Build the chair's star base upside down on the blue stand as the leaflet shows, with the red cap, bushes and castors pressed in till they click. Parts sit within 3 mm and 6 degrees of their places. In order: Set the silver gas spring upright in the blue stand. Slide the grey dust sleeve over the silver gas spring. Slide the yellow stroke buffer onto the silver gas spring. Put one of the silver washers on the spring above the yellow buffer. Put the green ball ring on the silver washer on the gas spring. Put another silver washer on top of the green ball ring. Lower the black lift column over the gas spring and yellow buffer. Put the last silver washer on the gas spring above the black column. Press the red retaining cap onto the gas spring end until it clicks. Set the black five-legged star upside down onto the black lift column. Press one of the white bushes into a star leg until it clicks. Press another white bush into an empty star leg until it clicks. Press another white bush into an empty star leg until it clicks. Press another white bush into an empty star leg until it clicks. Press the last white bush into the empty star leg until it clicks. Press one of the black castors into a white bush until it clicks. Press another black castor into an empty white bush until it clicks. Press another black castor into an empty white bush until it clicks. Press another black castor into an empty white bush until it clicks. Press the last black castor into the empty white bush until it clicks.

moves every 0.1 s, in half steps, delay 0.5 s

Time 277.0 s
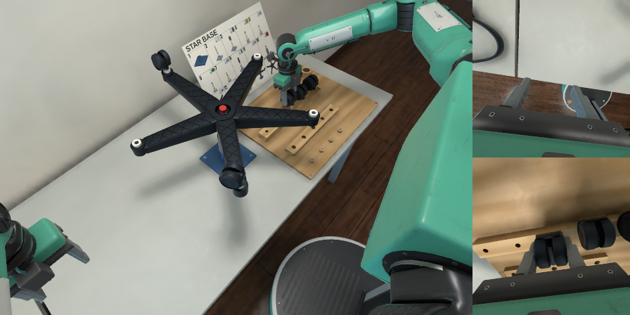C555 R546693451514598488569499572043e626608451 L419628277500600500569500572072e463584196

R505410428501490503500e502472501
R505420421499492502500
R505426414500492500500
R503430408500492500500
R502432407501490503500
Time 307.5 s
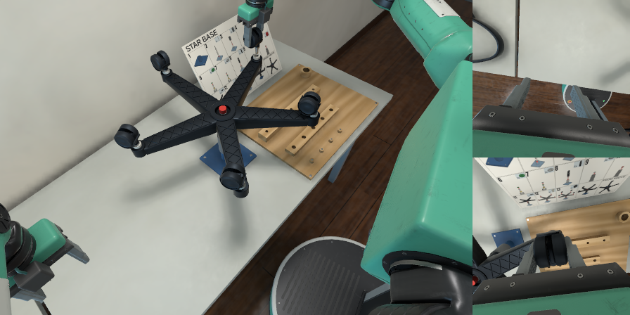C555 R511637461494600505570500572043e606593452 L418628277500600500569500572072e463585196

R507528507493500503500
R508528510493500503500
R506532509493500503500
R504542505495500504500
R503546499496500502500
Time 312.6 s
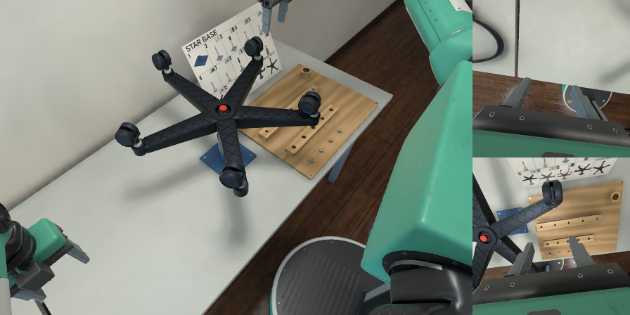C555 R526614439497600504566499575061e616585452 L419628277500600500569500572072e463585196

R544520402494486494500
R543528406493486493500
R540534416494488494500
R527540441496492495500
R514538468498494496500
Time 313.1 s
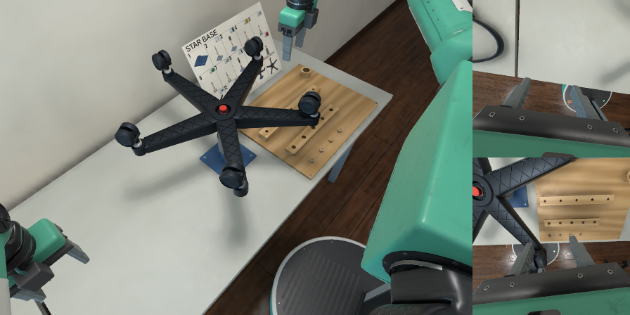C555 R538618413502600501556498583061e617585452 L419628277500600500569500572072e463585196

R506524487
hold
hold
hold
R502522501499502502500e507502500
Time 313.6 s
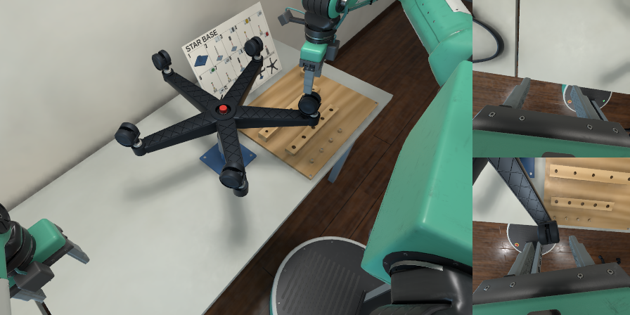C555 R546627393507600498547499588061e613588452 L418628277500600500569500572072e463585196

R503546502499504502500e510514499
R504558501498504499500 Le499498502
R503556499
R503544499
R503528499
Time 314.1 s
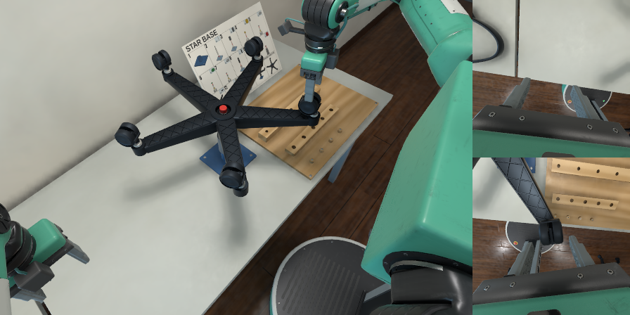C555 R547629392507600497546499589061e612589452 L419628277500600500569500572072e463585196

R503512499
hold
hold
R502498501502500501460
R500498500502500501460
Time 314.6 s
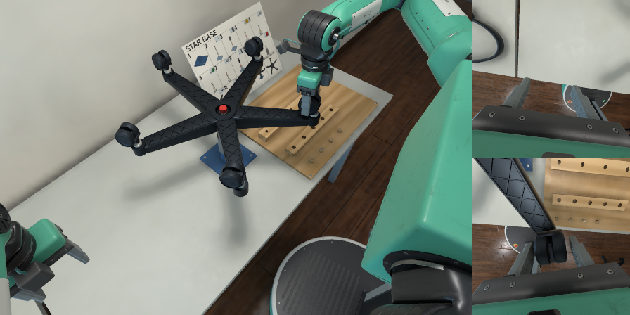C555 R547643392508600496548500588061e614593453 L418628277500600500569500572072e463584196

R501498498500500500460
R503498499500500500490
R503498499500500500490
R503498499500500500490
hold
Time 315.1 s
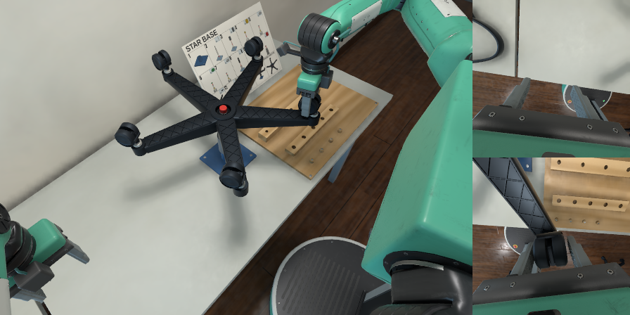C555 R547644392508600497548499588045e614594453 L418628277500600500569500572072e463584196

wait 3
R494480501499500494500
R487464501498500489500
R486464500498500489500
R491474499499500494500
R497484501
hold
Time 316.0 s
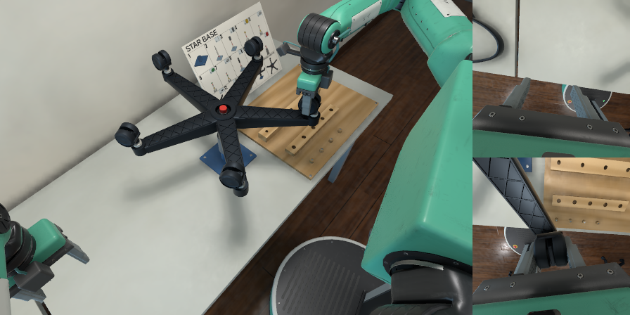C555 R547644392508600497548499588043e614594453 L418628277500600500569500572072e463584196

hold
hold
R508506498500500507500
R514522497501500513500
R516528498502500516500
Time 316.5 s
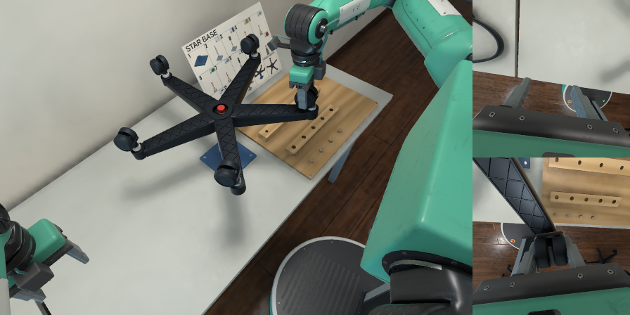C555 R544638393516599496548496588043e607591452 L418628277500600500569500572072e463584196

R516526498502500516513
R510514499
hold
hold
R501498498
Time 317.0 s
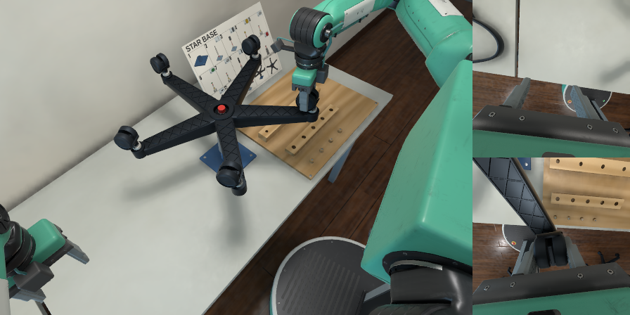C555 R546642393510599496548498588043e612593453 L418628277500600500569500572072e463584196

R503480499
R506456499
R509432497
R513416494
R519412489
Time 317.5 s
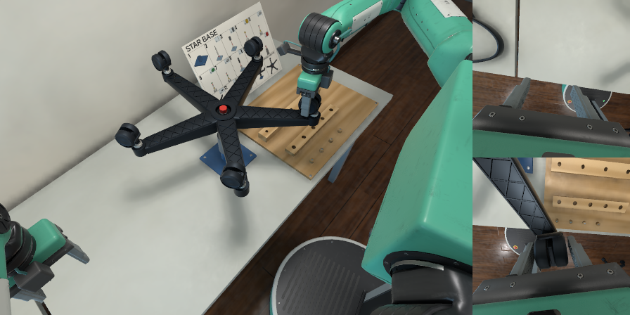C555 R546644393506600497548500588056e615594453 L418628277500600500569500572072e463584196

R527416485e502460497
R541424479e512460496
R549434473
R546456475
R535476480
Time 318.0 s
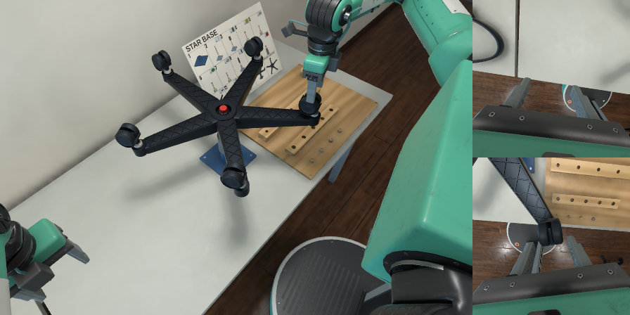C555 R548628392506600497548500588056e615589452 L418628277500600500569500572072e463584196

R519490489
hold
R503500499
hold
hold
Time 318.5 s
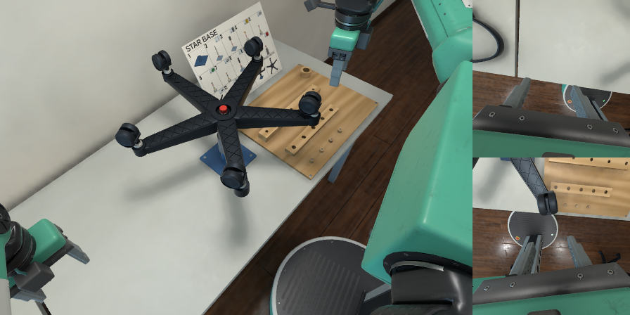C555 R559612385506600497548500588056e618580451 L419628277500600500569500572072e463585196

hold
hold
hold
hold
hold
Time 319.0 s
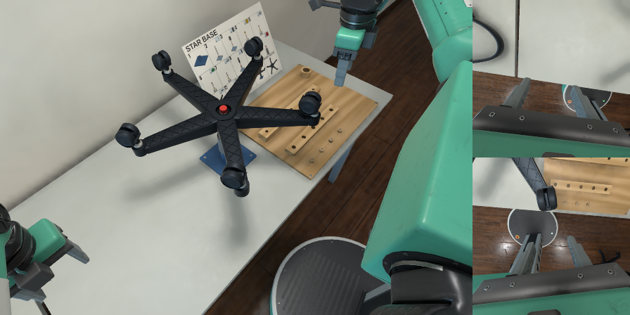C555 R560612385506600497548500588056e618580451 L418628277500600500569500572072e463585196

hold
hold
hold
hold
hold
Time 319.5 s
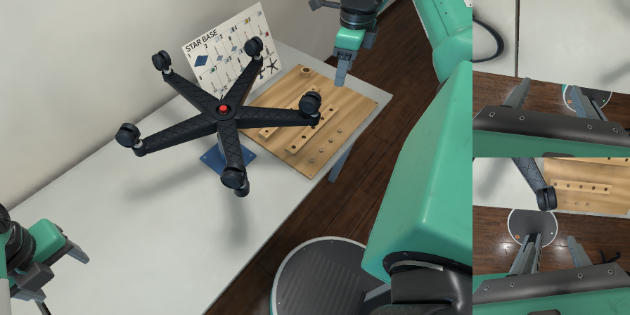C555 R560612385506600497548500588056e618580451 L418628277500600500569500572072e463585196

done
